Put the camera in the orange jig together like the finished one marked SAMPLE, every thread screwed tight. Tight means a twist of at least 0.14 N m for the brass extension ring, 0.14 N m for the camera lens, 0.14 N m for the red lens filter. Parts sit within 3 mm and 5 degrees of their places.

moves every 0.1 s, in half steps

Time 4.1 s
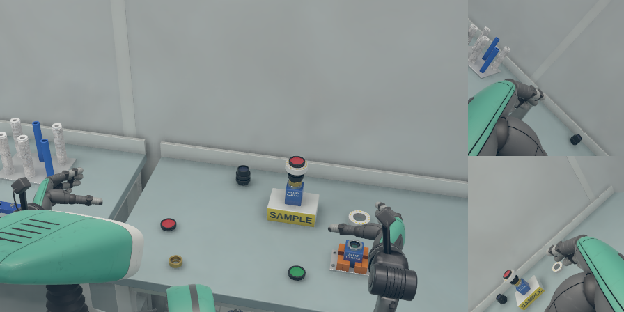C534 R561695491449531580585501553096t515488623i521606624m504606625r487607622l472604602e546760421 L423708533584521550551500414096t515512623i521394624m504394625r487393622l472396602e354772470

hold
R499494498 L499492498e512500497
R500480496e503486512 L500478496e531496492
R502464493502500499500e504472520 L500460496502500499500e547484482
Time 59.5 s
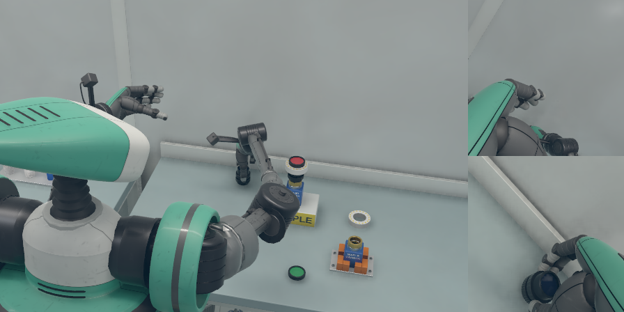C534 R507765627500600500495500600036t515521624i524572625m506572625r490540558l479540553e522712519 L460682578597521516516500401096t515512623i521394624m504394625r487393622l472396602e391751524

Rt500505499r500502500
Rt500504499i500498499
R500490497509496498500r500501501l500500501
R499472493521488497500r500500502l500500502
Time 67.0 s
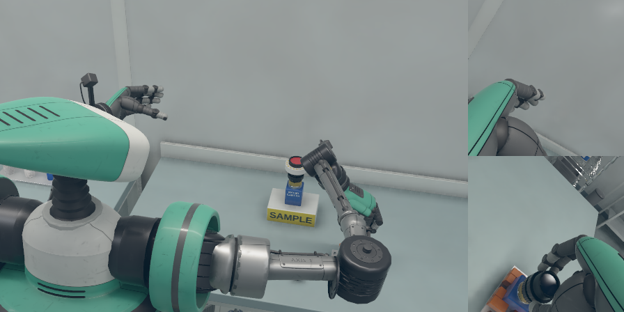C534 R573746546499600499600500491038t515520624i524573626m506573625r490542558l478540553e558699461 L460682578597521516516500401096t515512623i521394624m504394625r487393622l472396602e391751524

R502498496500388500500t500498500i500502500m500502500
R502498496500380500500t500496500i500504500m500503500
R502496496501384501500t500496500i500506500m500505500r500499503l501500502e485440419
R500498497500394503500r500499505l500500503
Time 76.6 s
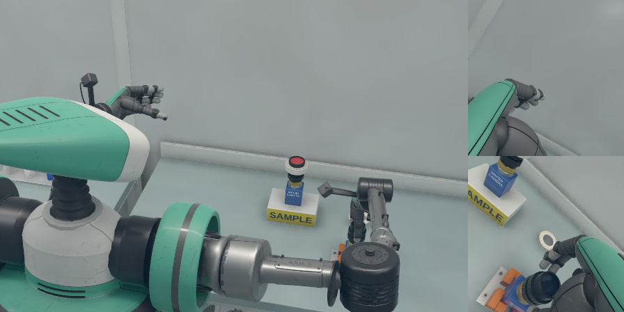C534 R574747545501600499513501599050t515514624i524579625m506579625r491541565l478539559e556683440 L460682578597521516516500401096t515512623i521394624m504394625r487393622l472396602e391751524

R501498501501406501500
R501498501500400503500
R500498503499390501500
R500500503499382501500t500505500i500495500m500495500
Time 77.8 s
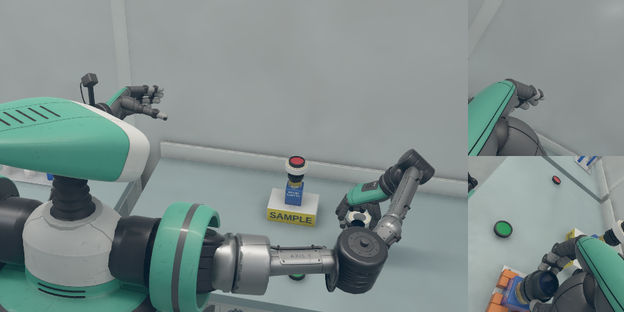C534 R574747546501600500410501544035t515522624i524572625m506571624r491541564l479540557e558699466 L460682578597521516516500401096t515512623i521394624m504394625r487393622l472396602e391751524

R500498497501620499500r499500497
R500498497501616499500t502512498i499493499m500495499r500500497l500500498
R499498499503606500500t502511498r500500497l500500498
R499498499503598500500t502508499i499495500m500497500l500500498
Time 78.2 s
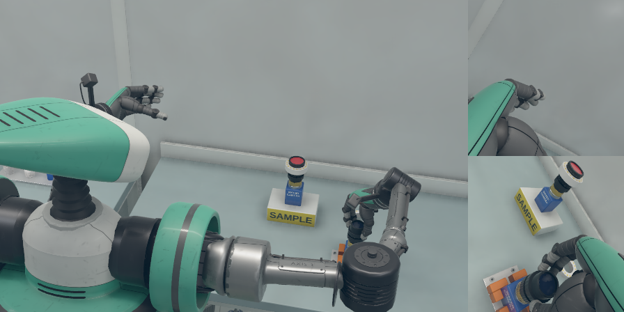C534 R574747545500600499467501594035t515521624i524572625m506570625r490540560l479540554e557687445 L460682578597521516516500401096t515512623i521394624m504394625r487393622l472396602e391751524

R497498500501592499500t502507499i499496500m500498500r500501497l500501498
R497498500501586499500t502505500r500501498e491474476
R496500501501584499500t502504499i500497499m500499499r500502499
R496500501501586499500t502503500m500499500r500501501l500500501
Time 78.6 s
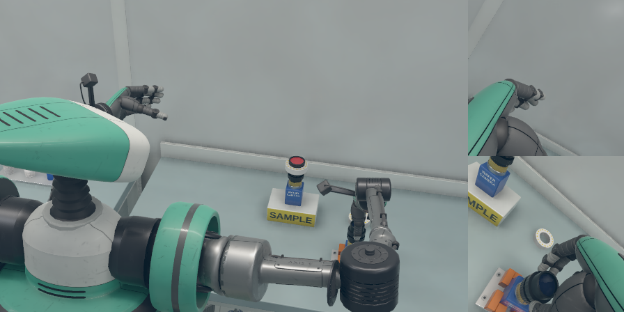C534 R574747545500600499527501596036t514520624i524572626m506571625r490541558l479541552e555681440 L460682578597521516516500401096t515512623i521394624m504394625r487393622l472396602e391751524

R496500501501590499500i500498500r500500503l500500502
R497500503501598499500t502504500m500498500l500499503
R499500501500608497500t502505499
R497500503500618497500t502503499
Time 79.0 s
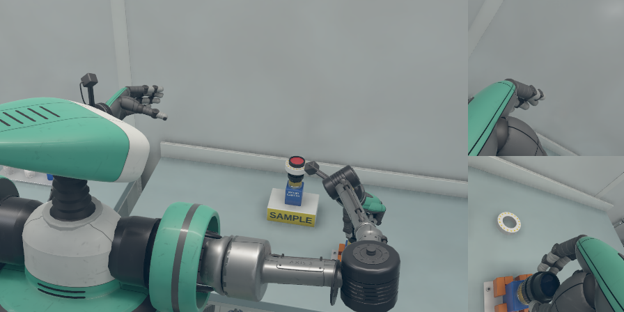C534 R573747545499600500574501567037t515520625i524572626m506572626r490541560l478540555e557686445 L460682578597521516516500401096t515512623i521394624m504394625r487393622l472396602e391751524

R497502503500622497500m500498499r500500501
R497502503500612497500t501501500l501500501
R497502503499586499500t501503500r500499501e493560585
R497500503499550499500t501502500i499498500m500498500
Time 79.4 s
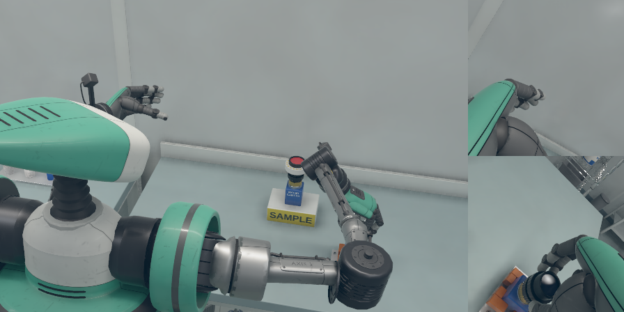C534 R573747546499600500600501490037t515520624i524572626m506572625r490541562l479540556e558702462 L460682578597521516516500401096t515512623i521394624m504394625r487393622l472396602e391751524

R499498501499504499500t500501500i500499500m500499500r500500499l499500499
R500498497499460499500t500499500i500501500m500501500
R502498496500418500500t500498500i500502500m500501500
R503498497500392500500t500498500i500503500m500502500
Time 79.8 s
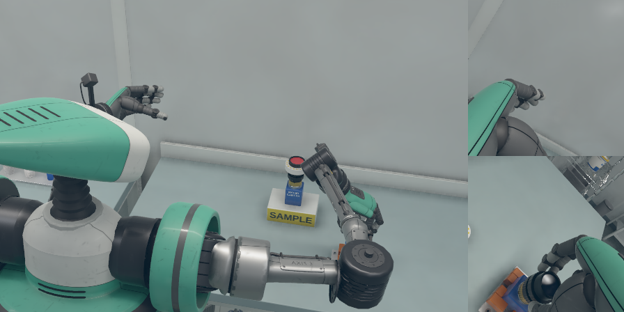C534 R573747546500600499599500510040t515519624i524573626m506574625r490541561l478540555e559698457 L460682579597521516516500401096t515512623i521394624m504394625r487393622l472396602e391751524

R501496499500380500500t500497500i500503500m500503500
R500496500500384500500t500496500i500506500m500505500r500500502l501500501
R501496499500394503500l501500502
R501498499500402503500r500499503
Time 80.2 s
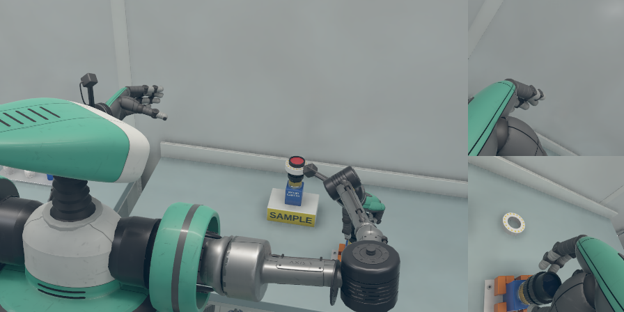C534 R573747545500600499569501572048t515516624i524578626m506578626r490541562l478540556e556683442 L460682578597521516516500401096t515512623i521394624m504394625r487393622l472396602e391751524

R504498499501408501500r500499503l500500502
R506496500503414500500l500500502
R506496500501416501500i500499500r500500502
R503498500501414501500
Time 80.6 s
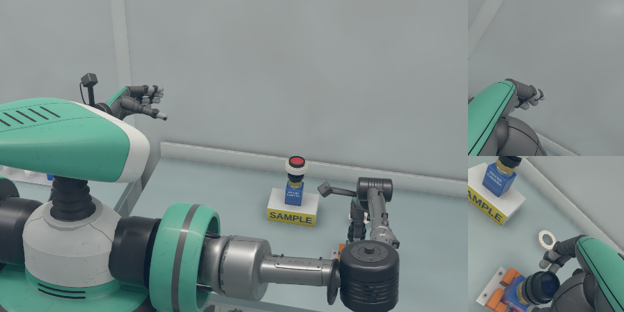C534 R574747545501600499514501599050t515515624i524580626m506580626r490540565l478539558e556682440 L460682578597521516516500401096t515512623i521394624m504394625r487393622l472396602e391751524

R501500501501408501500l501500501
R501500501501400501500
R500498503499390501500
R500500503499384501500t500505500i500494500m500495500
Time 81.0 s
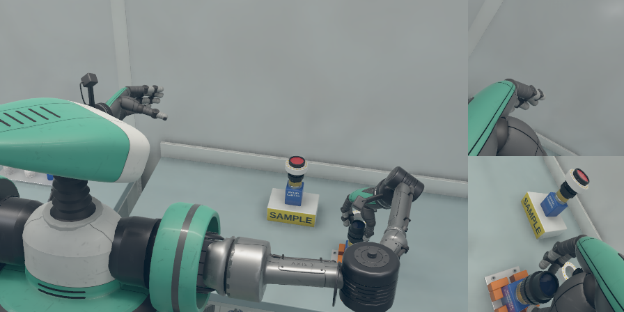C534 R574747545500600500451500587050t515514624i524579626m506580626r491540566l479539559e558692450 L460682578597521516516500401096t515512623i521394624m504394625r487393622l472396602e391751524

R499502501499380501500e496564626
R499502501499390501500t500505500i500494500m500494500
R499498501497414500500t500501500m500499500
R497500500496444498500t500506499i499495499m500497499
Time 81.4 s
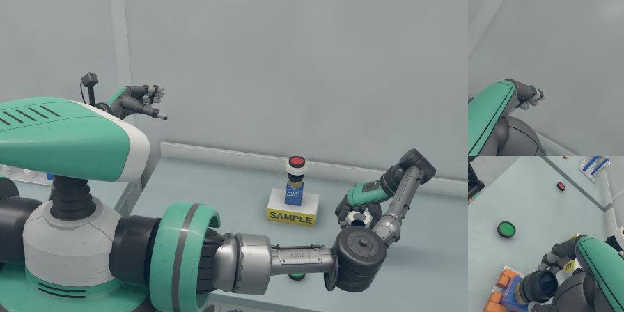C534 R575746546499600502404499528040t516519624i524573626m506574626r491540566l479539559e557701473 L460682578597521516516500401096t515512623i521394624m504394625r487393622l472396602e391751524

R499498499496474498500t500514497i499491498m500494498r500500497l500500498
Rt501520495i499489497m500491497
Rt501516497i499490498m500495499r500500497l500500497
Rt501513498m500495499r500500497
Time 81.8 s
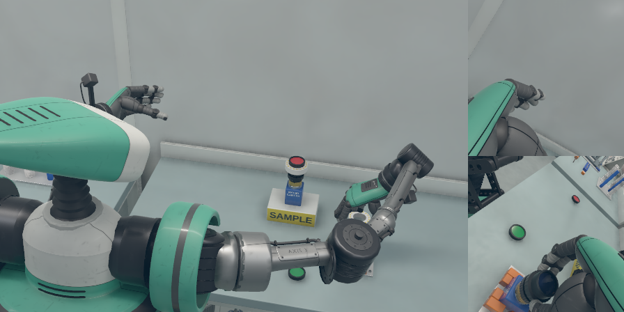C534 R574746546500600500401500511035t515521624i524571626m506570624r491540563l479540557e556702477 L460682578597521516516500401096t515512623i521394624m504394625r487393622l472396602e391751524

Rt501510499i499492499m500497500l501500498
R499500499500514500500t501507499i499494499m500498500r499500497l501501498
R501500499500534500500t501506499i500495499m500499500r499500497l500500498
R503500497501568499500t501504499i500496499m499500500r500501498l500500498
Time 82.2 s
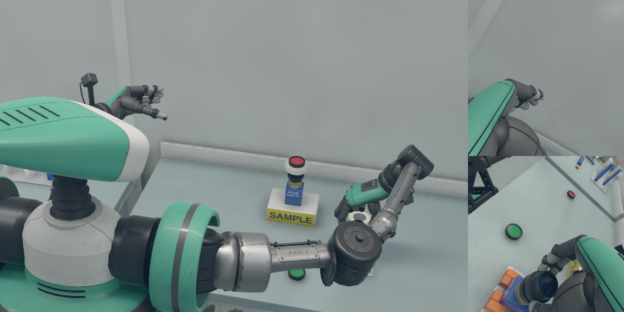C534 R574746546500600500402500522036t515520624i524571626m506571625r490540560l479540554e556702474 L460682579597521516516500401096t515512623i521394624m504394625r487393622l472396602e391751524

R503500497500598497500t501503499m500501500l500501499
R502498496501616499500t501503500i499497500r500501501l500500501
R500498497501620499500r499501502l500500502
R499498499503612500500t502505500i499495499m500498500
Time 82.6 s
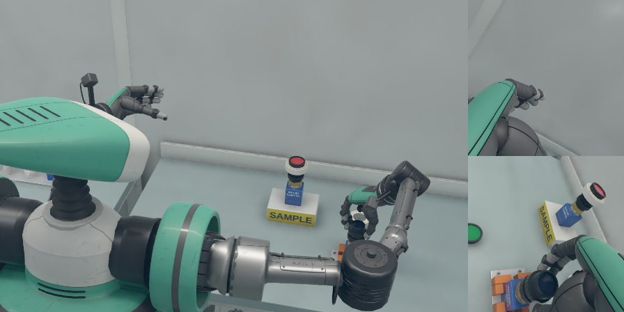C534 R575747546501600499442501581037t515520624i524572626m506572625r490541560l478540555e558693452 L460682578597521516516500401096t515512623i521394624m504394625r487393622l472396602e391751524

R499498499504602499500t502504500i499495499e488440427
R499500499504594499500t502503500i499496499m500499500
R496500498503590500500t502502500r500500501
R496500498501586499500i500497500m500501500l501499501
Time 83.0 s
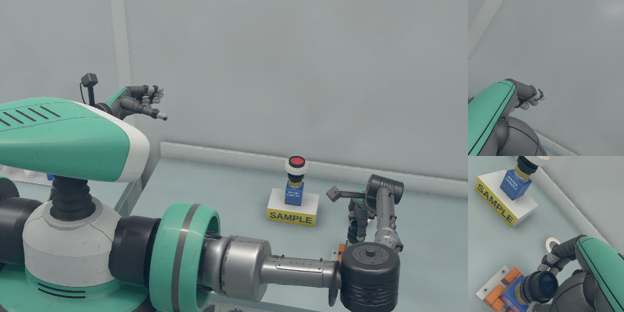C534 R574747545500600499505501600037t514519625i524571626m506571625r490541561l478540555e556683440 L460682578597521516516500401096t515512623i521394624m504394625r487393622l472396602e391751524

R496500501501584499500r500499502
R497500503501588499500i500498500l500499502
R499500501501592499500t500501499r500500502
R499500501501600499500
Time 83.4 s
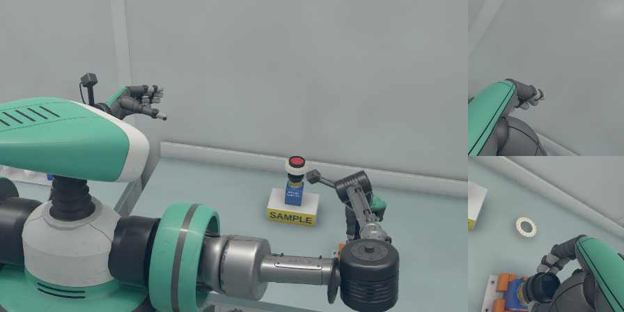C534 R573747545499600499560501580037t516520625i524570626m506573626r490540563l478539557e556682441 L459682578597521516516500401096t515512623i521394624m504394625r487393622l472396602e391751524

R499500501501610499500t500501500
R499500501501620499500t500502500m500498499r500500501l501500501
R499502501499622499500t501505500i499498499m500496499r500500499l501500500
R497502500499602499500m500497499r500500498l501501498
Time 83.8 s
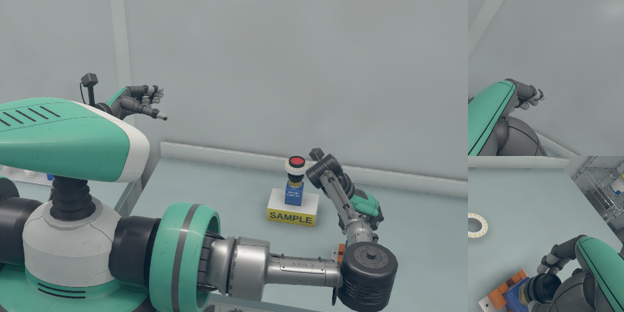C534 R574747546500600501599500514036t515520624i524570626m506573625r490541564l479539558e558697456 L460682578597521516516500401096t515512623i521394624m504394625r487393622l472396602e391751524

R494502500497574500500t501503500l500500498
R496500498497530500500t500501500i500499500m500499500r500500501l500500501
R496500498497486500500t500499500i500500501m500499500
R500500497497440500500t500498500i500501500m500501500
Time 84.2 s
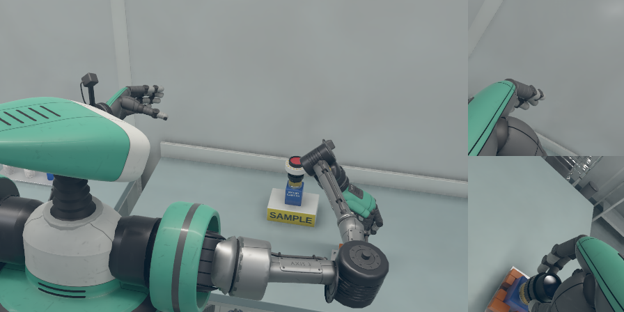C534 R573747546500600500599500487037t516521625i524571626m506574625r490541564l479539558e558704463 L460682579597521516516500401096t515512623i521394624m504394625r487393622l472396602e391751524

R500500497499404501500t500497500i500501500m500502500
R500498497499384501500t500497500i500502500m500503500
R500496497499378501500t500496500i500503500m500504500
R500496497499386501500t500496500i500508500m500504500r500500501l500500501e483418428
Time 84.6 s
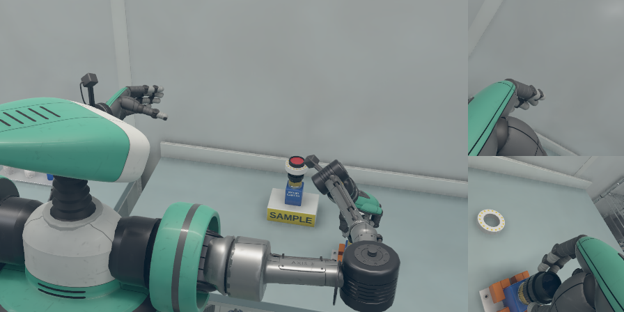C534 R573747545500600499583501556043t516517625i524573626m506577625r490541564l479539558e558687447 L460682578597521516516500401096t515512623i521394624m504394625r487393622l472396602e391751524

R501496499501396501500
R503498500501406501500t499499500i500504500r500500502
R504496499501410501500
R504498499501414501500
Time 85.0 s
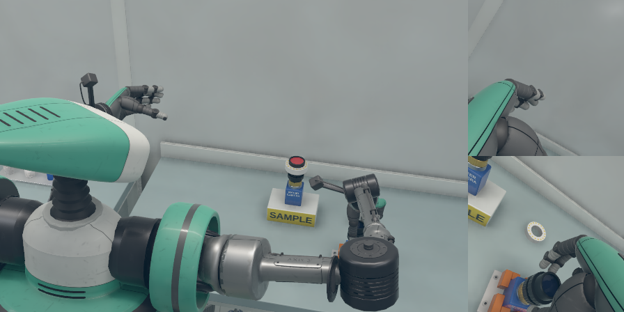C534 R573747545500600498530502595050t515514625i524580626m506579625r490541566l478539559e555680440 L460682578597521516516500401096t515512623i521394624m504394625r487393622l472396602e391751524

R504496502501416501500
R503498503501412501500
R501498501500406503500
R501498501500396503500
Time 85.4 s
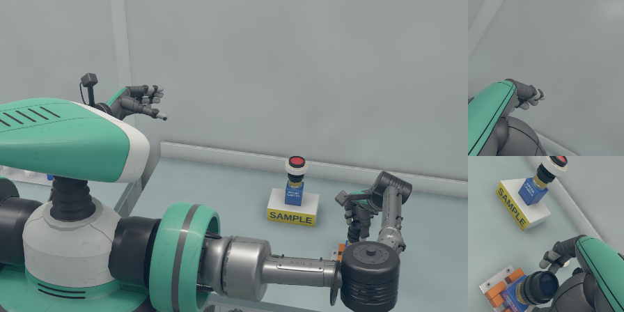C534 R574747545501600500478501598050t515514625i524580626m506579625r490541566l478539559e557686444 L460682578597521516516500401096t515512623i521394624m504394625r487393622l472396602e391751524

R500500503500388503500t500502500i500498500m500499500
R500500503499382501500t500506500i500494500m500495500e501576613
R499502501499380501500i500494499
R499500501499398501500t500505500i500494499m500495500
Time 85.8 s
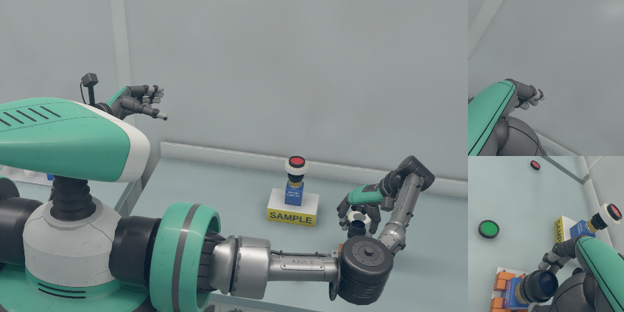C534 R575746546500600501411500546041t515519625i524575626m506576625r490541566l478539559e558700465 L460682578597521516516500401096t515512623i521394624m504394625r487393622l472396602e391751524

R497502500497426500500t500504499i500496499m500498499
R499498499496472498500t501514497i499492499m500494498r500500498l501500498
R500500497496514498500t502523494i499488498m499491497r500500497
R502500496499558499500r500500497l501501497
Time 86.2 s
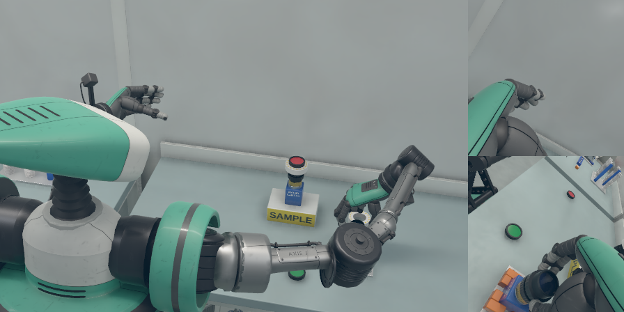C534 R574747546500600500402500521035t515522624i524573625m506571624r490541564l479539558e556703474 L460682579597521516516500401096t515512623i521394624m504394625r487393622l472396602e391751524

R503498497500588497500t502519495i498487497r500500497
R501498499500606497500t502515497i498490498m500494499r500500497l501500498
R500498500501612499500t502512498i498491499m501496500r500500497l500500498
R499498499501612499500t502510498i499493499m501497500r500500497l500500498
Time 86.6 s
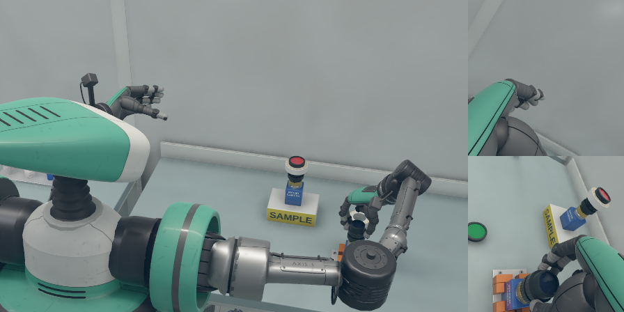C534 R574747546500600499436501577035t514522624i524572625m506571624r490541561l479540555e559694453 L460682578597521516516500401096t515512623i521394624m504394625r487393622l472396602e391751524

R499498499501608499500t502508499i499494499m500499500l500500498e488426419
R497498500504600499500t501506499i499496499m500501500r500501497l500501498
R497498500504592499500t502504499r500501499l500501499
R497498500501586499500r500501501l500500501
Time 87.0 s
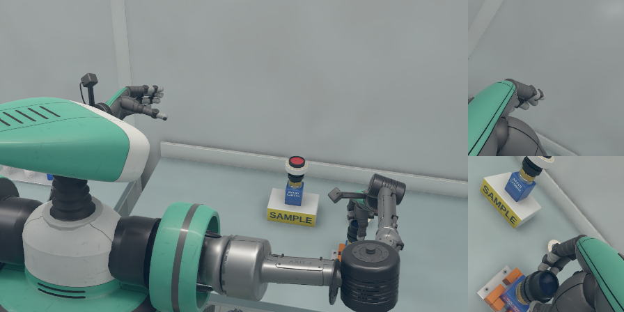C534 R574747545500600499500501600036t514521624i524572625m506572625r490541558l478541552e556682441 L460682578597521516516500401096t515512623i521394624m504394625r487393622l472396602e391751524

R496498501501584499500t503510498i499494499m500497499
R497498503501582499500t503517496i499490498m500493498
R499498501501586499500t504525494i499486497m500490497r500501499l500501499
R500498503501596499500r500501498
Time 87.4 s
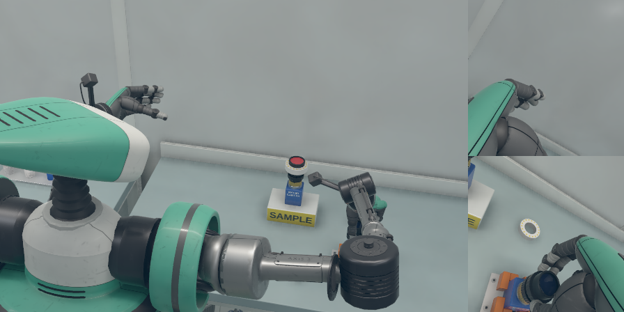C534 R573747545499600499555501584034t514522624i524571625m506571624r490542559l478541553e556679441 L460682578597521516516500401096t515512623i521394624m504394625r487393622l472396602e391751524

R498500504502606496500t503523494r500501497l500501498
R498500504500612497500t503520495i498488497
R497500503500614497500t503518496i498489498m500493498
R497502503501614499500t504516497i498490498e497606600
